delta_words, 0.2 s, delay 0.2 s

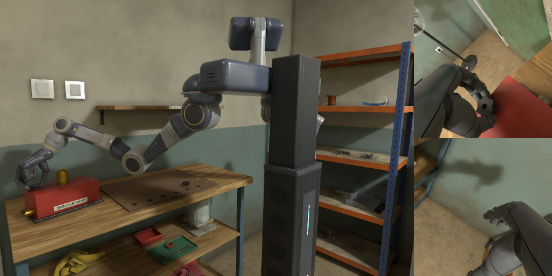R 531 284 1443, 0 100 0, -67 0 74, 96, tips 15 -12 123, 21 106 124, 4 106 125, -13 107 122, -28 104 102. L -624 285 841, 0 100 -1, 83 0 56, 25, tips 15 -27 124, 22 -67 125, 6 -66 125, -10 -40 61, -21 -40 55. Base. Camera 398, 0 13 99, 100 0 0

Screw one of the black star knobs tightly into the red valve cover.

R right 0 L up 1 cw 21 close 14t504462483i498522492m499520491r500499497l500499497 B500500500
